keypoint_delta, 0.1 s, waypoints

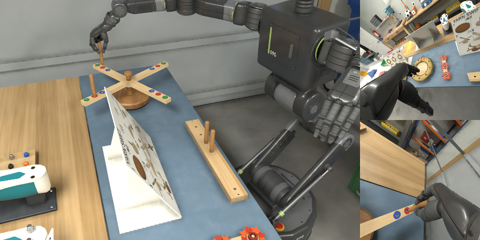R -373 651 1491, -1 100 0, -100 -1 -4, 7, tips 15 36 124, 23 56 125, 6 60 125, -10 43 55, -22 42 51. L 361 468 652, 0 100 0, 70 0 71, 96, tips 15 12 123, 21 -106 124, 4 -106 125, -13 -107 122, -28 -104 102. Base. Camera 852, 0 58 82, 100 0 0

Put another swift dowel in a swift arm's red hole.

R498510500495499498509500499t501511497i500495498m500495498r500500500l501499501 L500500500500500500500499500 B500500500
